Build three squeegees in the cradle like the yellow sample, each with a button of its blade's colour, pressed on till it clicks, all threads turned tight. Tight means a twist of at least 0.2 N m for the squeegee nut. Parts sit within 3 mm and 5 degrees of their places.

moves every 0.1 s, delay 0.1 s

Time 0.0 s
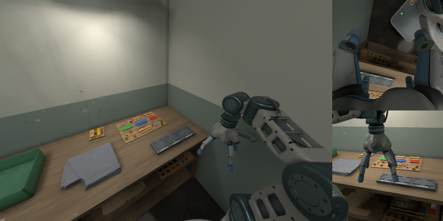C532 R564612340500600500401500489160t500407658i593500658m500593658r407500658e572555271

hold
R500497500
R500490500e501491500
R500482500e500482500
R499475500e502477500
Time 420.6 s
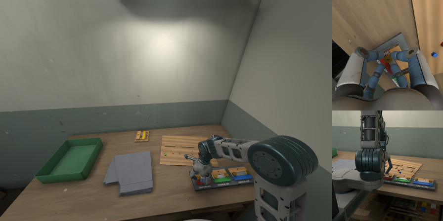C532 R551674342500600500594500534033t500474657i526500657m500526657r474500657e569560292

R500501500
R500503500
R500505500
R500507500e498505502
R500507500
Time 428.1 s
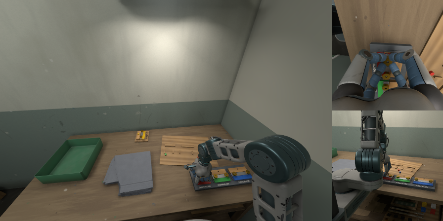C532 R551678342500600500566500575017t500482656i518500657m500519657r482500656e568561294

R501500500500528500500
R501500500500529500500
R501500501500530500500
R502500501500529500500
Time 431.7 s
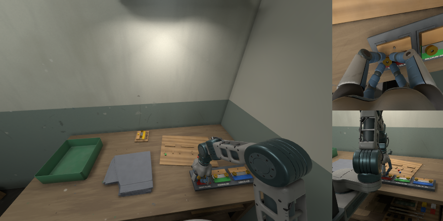C532 R551678342500600500560500420023t500479657i520500657m500521657r478500658e568562293

R500500500500461500500t500494500i506500500m500505500
R500500500500454500500t500496500r498500500
R500500500500451500500
R500500501500450500500
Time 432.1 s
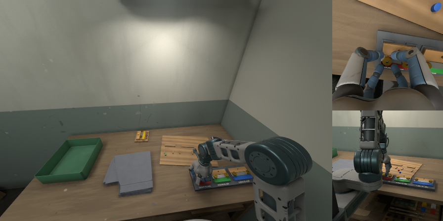C532 R551678342500600500594500467034t500473657i526500657m500526657r473500658e568561294

R500500500500450500500e500500499
R500500500500451500500
R500500499500451500500
R500500501500462500500
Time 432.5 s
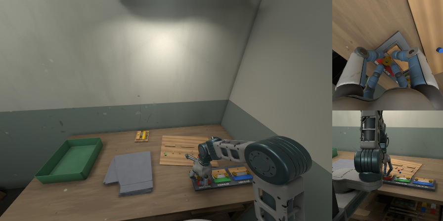C531 R551678342500600500592500538034t500473657i526500657m500527657r473500658e568561294

R500500501500481500500
hold
hold
R499500499t500505500i496500500m500496500r506500500
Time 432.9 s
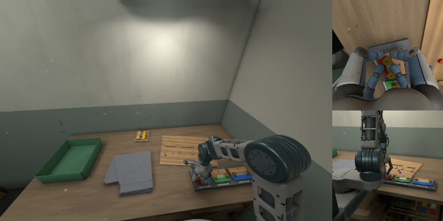C532 R551678342500600500579500561034t500473657i526500657m500527657r473500658e568561294

R498500498
R499500499500501500500t500505500i496500500m500496500r506500500
R500500500500502500500t500505500i496500500m500496500r506500500
R500500500500505500500t500505500i496500500m500496500r506500499
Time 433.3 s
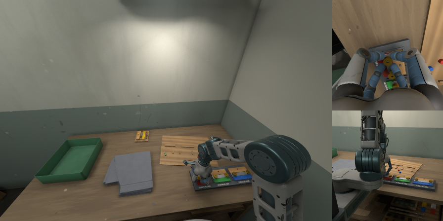C532 R551678342500600500580500560025t500479657i522500657m500523657r479500658e568561294

R500500500500508500500t500505500i496500500m500496500r500500499
R500500500500514500500t500504498i494500497m500494497r508500496
R500500500500520500500t500511494i482500491m500482491r520500490
R500501500500525500500t500514492i478500487m500477487r524500487
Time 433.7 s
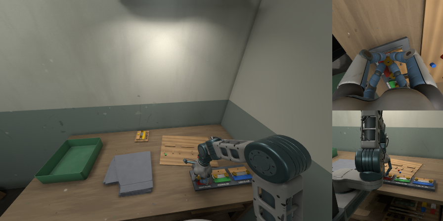C532 R551678342500600500589500546021t500482658i520500657m500522658r481500657e568561294

R500500500500528500500t500512493r522500488
R500500500500529500500r520500489e500502496
R500500500500529500500
R500500500500530500500t500513493i477500487m500477487r523500487
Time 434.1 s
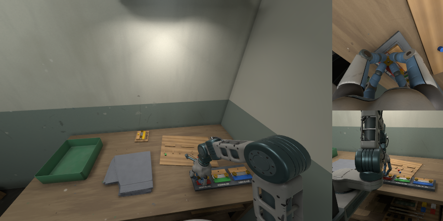C532 R551678342500600500600500508017t500483656i519500656m500520657r483500657e568562293

R500500500500528500500t500515491i474500484m500474484r526500484
R500500500500518500500t500517490i471500482m500471482r529500482
R501500500
Rt500515492r526501484
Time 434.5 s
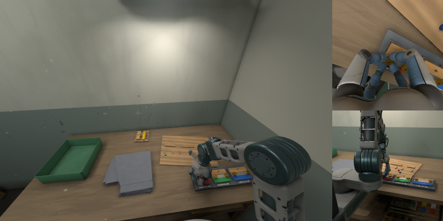C532 R551678342500600500597500477017t500485655i521500657m500521657r485500656e568562293

R502500501500501500500i469501481r525501484
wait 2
Rt500507497i484501492m501484492r513501493
Rt500500499i501500500m500499500r500500501
Rt500498500i502500500m500502500r498500500
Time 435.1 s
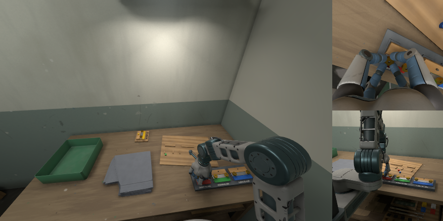C532 R551678342500600500597500476019t500484655i522500657m500522657r484500657e568562293

Rt500496500i504500500m500504500r496500500
R502500501t500489500i510500499m500510499r487500499
Rt500483502i513500500m500514500r481500500
Rt500485502i509500500m500509500r484500500
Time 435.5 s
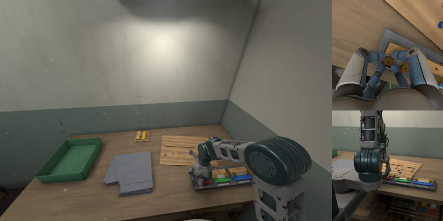C532 R551678342500600500597500476038t500473656i531500657m500530657r473500657e568562293

Rt500492501i504500500r492500500
Rt500498500r498500500
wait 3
R500498500
R500496500
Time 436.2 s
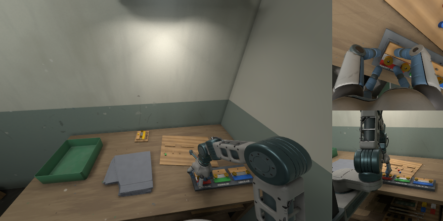C532 R551678342500600500597500476050t500465657i535500657m500534657r465500657e568562293

R500494500
R500492500
R500493500
R500496500
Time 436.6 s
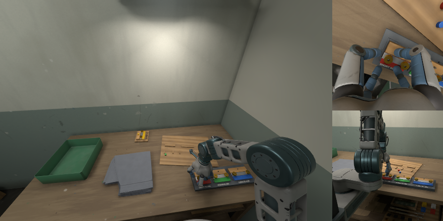C532 R551675342500600500597500476050t500465657i535500657m500534657r465500657e569561291

hold
hold
hold
R500500500500489500500t500504500i496500500m500495500r508500500
R500500500500476500500
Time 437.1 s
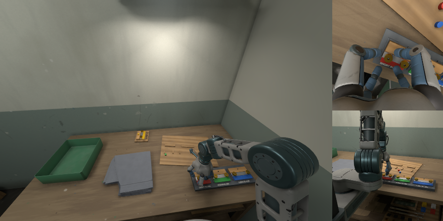C532 R551674342500600500597500476050t500465657i535500657m500534657r465500657e569561291

R500500500500462500500r503500500
R500500500500455500500t500504500i496500500m500495500r503500500
R500500500500468500500i496500500
R500500500500487500500t500504500i496500500
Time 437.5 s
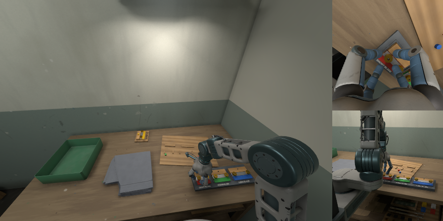C532 R551674342500600500595500531039t500470657i530500657m500529657r471500657e569560292

Rt500501500i497500499m500496499r503500499
Rt500508497i487500495m500486494r513500495
Rt500502500i496500499m500495499r504500499
R500501500t500508497i488500495m500488495r511500495
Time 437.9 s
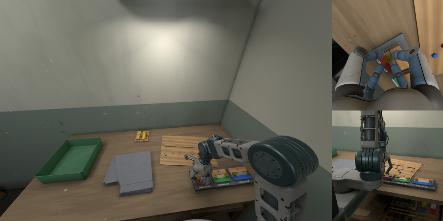C532 R551674342500600500593500536025t500476656i522500655m500520655r479500655e569560292

R500503500t500499501i501500501m500502501r499500501
R500505500t500497502i506500503m500508503r493500503
R500506500
R500506500
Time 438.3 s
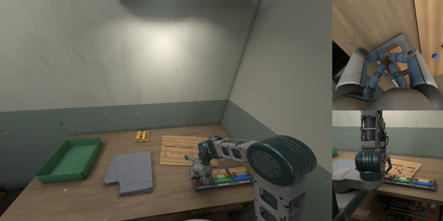C532 R551676342500600500593500536027t500475657i522500656m500521656r478500656e568560293

R500505500
R500503500
hold
hold
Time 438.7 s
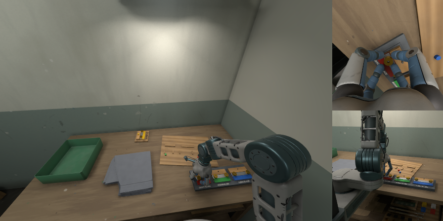C532 R551678342500600500593500536033t500474658i526500657m500526657r474500657e568561294

Rt500505500i495500500m500495500r504500500
R501500501500501500500
Rt500505500m500495500r504500500
R501500501500502500500t500505500i495500500m500495500r504500500e500503497
R500500500500505500500t500505500i495500500m500495500r504500500
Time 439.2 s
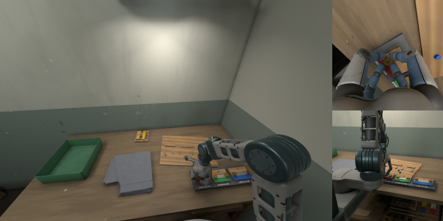C532 R551678342500600500594500535023t500479658i521500657m500521657r477500657e568561294

R500500499500508500500t500501500i495500500m500498500r504500500
R500500500500514500500i500500499m500500499r504500500
R500500501500520500500t500506497i493500496m500492496r506500497
R500500500500523500500t500514493i482500490m500480490r517500491
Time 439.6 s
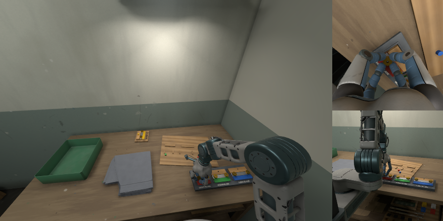C532 R551678342500600500597500523021t500480658i519500658m500521658r480500658e568562293

R500501500500523500500t500521489i471500483m500470483r527500484
R500500500500524500500t500517491i476500487m500476487r521500488
R500500500500523500500t500518491i475500486m500475486r523500487
R501500500500515500500t500519489i472500483m500472483r526500484
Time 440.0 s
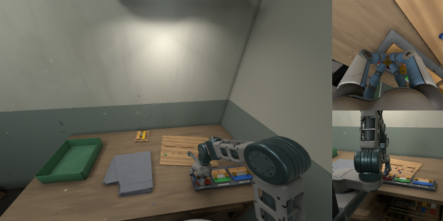C532 R551678342500600500599500490018t500482657i518500657m500519657r481500657e568562294

Rt500521489i469500481m500467480r529500482
Rm500467480
Rt500520489
Rm500467479
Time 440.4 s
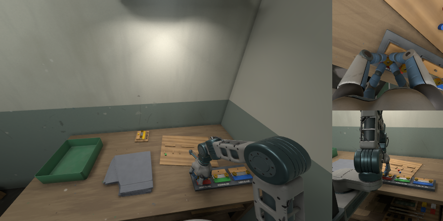C532 R551678342500600500597500478018t500483657i518500657m500521658r481500657e568562294

R502501499500507500500
R502501499500519500500
R502501499500527500500
R501501499500529500500t500517490i472501482r530501480
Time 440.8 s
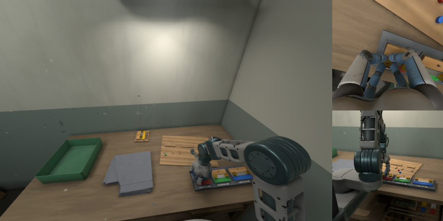C532 R551678342500600500592500461017t500485656i516500657m500521658r480500657e568562293

R501501499500523500500i472501482m500465478r531501480
R500500499500512500500
Ri472501483r530501481
Ri472501482m500468479r530501481
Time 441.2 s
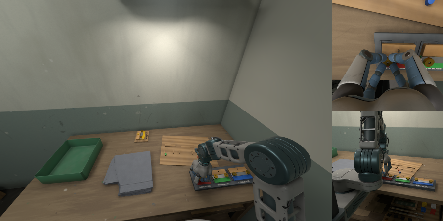C532 R551678342500600500579500439016t500484657i517500657m500519658r481500657e568562293

Ri472501482r530501481
Rt500514493i478501488m500475486r523501487
Rt500505498i492500496m500491496r508500496
Rt500499500i501500500m500501500r499500500
Rt500497500i503500500m500503500r497500500
Rt500495500i504500500m500505500r495500500
